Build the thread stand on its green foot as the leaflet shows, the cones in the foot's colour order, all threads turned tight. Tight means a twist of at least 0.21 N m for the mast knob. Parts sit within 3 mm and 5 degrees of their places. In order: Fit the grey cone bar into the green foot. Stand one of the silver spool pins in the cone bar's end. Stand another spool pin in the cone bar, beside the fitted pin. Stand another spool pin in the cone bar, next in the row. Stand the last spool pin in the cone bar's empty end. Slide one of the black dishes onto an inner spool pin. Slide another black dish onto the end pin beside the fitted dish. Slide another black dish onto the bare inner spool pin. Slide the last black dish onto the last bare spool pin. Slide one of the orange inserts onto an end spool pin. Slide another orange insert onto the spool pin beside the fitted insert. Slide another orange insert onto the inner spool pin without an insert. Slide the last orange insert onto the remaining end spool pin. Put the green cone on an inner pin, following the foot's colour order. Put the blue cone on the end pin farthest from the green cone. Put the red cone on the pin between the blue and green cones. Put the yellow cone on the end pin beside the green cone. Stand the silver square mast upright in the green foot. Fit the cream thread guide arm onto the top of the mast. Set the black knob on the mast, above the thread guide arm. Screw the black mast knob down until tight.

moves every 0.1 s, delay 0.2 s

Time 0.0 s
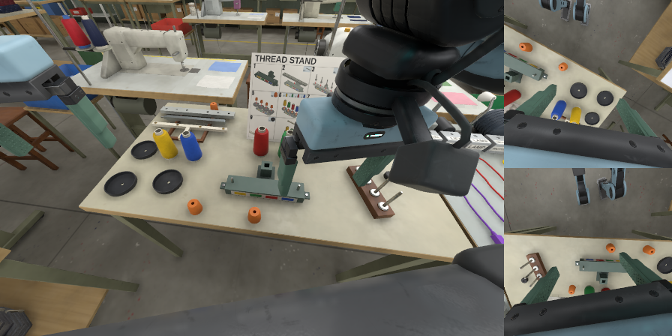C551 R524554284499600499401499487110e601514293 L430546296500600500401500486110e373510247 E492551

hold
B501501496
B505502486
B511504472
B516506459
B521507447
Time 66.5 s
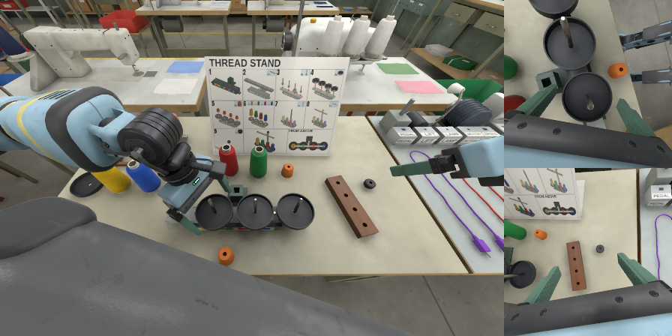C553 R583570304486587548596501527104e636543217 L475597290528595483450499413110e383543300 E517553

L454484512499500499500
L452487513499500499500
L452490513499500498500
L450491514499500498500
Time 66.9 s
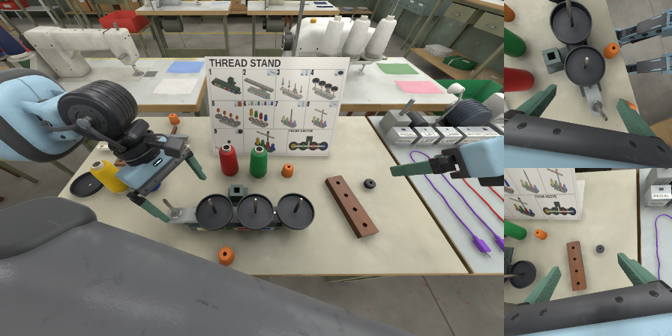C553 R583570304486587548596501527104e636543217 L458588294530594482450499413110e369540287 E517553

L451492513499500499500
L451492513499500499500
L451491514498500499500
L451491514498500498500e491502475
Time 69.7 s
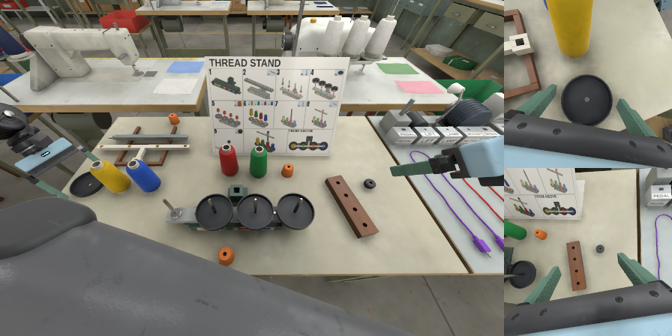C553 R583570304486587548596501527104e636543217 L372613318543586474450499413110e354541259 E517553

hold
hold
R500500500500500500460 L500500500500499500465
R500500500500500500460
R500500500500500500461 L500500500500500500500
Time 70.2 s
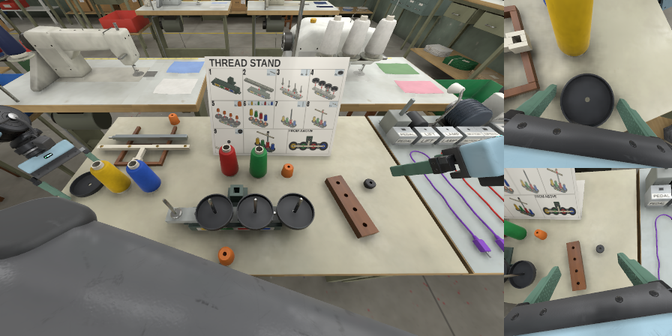C553 R583570304486587548596501527103e636543217 L372614318543586474450499413109e354541259 E517553

hold
hold
hold
R495502503 L500494500
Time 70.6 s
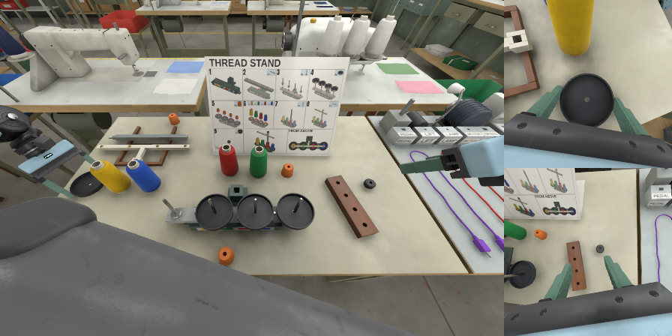C553 R583570304486587548596501527058e636543217 L372614318544586474450499413090e354541259 E517553

R486507507 L500484500
R474513513 L501471500
R463517519 L504458499
R457519522 L509452497
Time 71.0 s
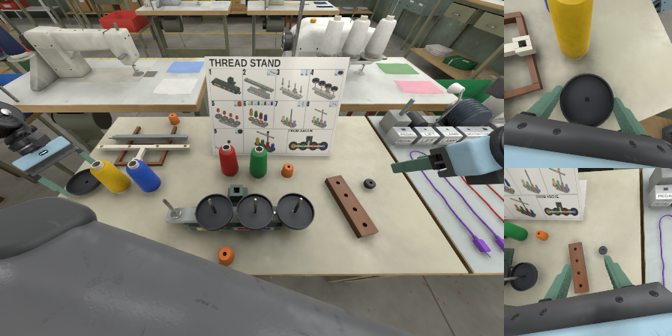C553 R579572306486587548596501527058e635544220 L372609318543586474451499413090e354541258 E517553

R454521522 L515452494
R454521522501500501500e476511540 L523457491e498505491
R454521523e473511539 L532463489
R455521523e471511537 L541469486
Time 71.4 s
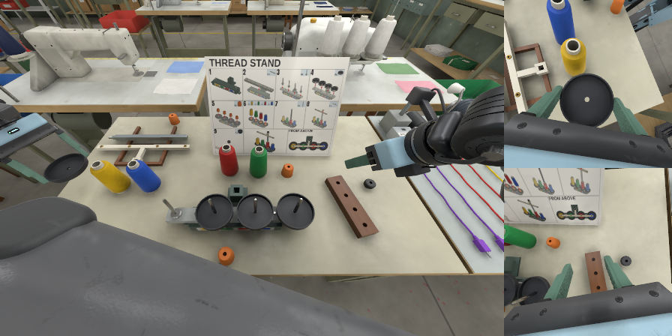C553 R560581315486587547596501527058e627549238 L377589316543587475451499413090e353539253 E517553

R455522522e467512536 L544479484
R456523522e466513532 L547487483
R458525521501499500500e465515528 L548493483
R464525518e470514521 L550496483
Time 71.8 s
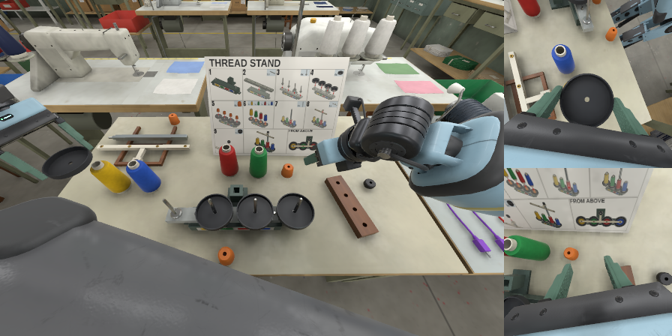C553 R540590325486587548596501527058e614554255 L394578310542587475450499413090e352541250 E517553

R477521512e480511512 L549498483
R488515506e489508506 L550498482
R496507501e497504501 L549498483499500500500
R500501500 L549498483
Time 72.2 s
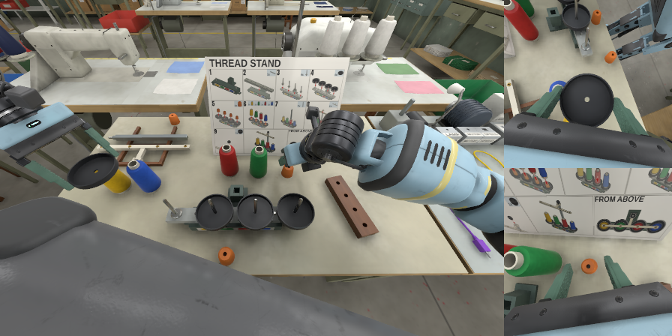C553 R527600332486587548596501528058e602559264 L415576302542587474450499413090e352540250 E517553

L549499483
L549501483
L549504483500500499500
R500500500 L541507486
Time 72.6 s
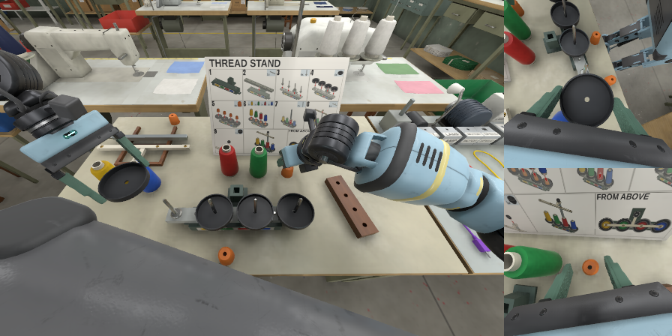C553 R526601332485586548596501528058e601560264 L436575295542587474450498413090e354539258 E517553

L528509490
L515508495
L506505498
hold
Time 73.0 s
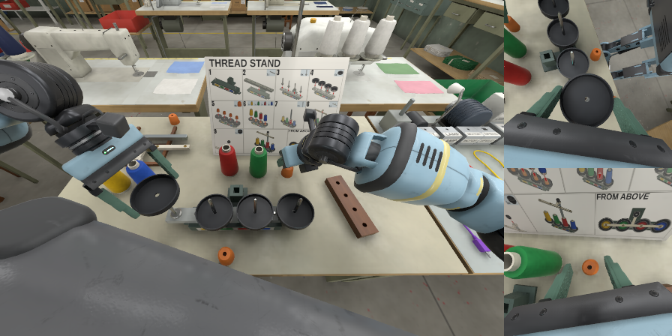C553 R526601332485586548596501528058e601560264 L451579289542587474450498413090e358539270 E517553

hold
hold
R500513500500501500500 L499502501
R500525500 L499505502
R500525500 L499508501
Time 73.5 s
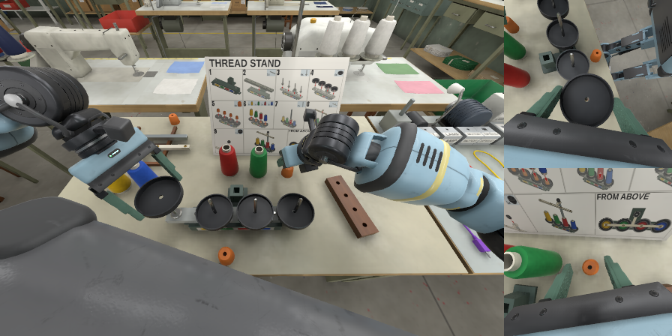C553 R526601332485586548596501528058e601560264 L452579289542587474450498413090e359539271 E517553

R500515500 L500511500
R500508500 L500517500501500501500
L500522500
L500524500
